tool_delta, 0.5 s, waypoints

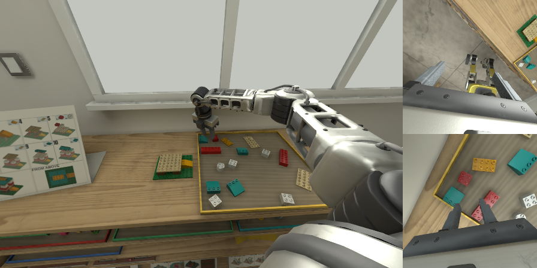R 33 377 534, 17 97 19, 76 0 -64, 42. L -347 62 41, 0 100 0, 84 0 54, 110. Base. Head -33 35. Camera 459, 0 57 82, 100 0 0

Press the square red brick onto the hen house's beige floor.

R535500522519500431500 L500501500 B500500500
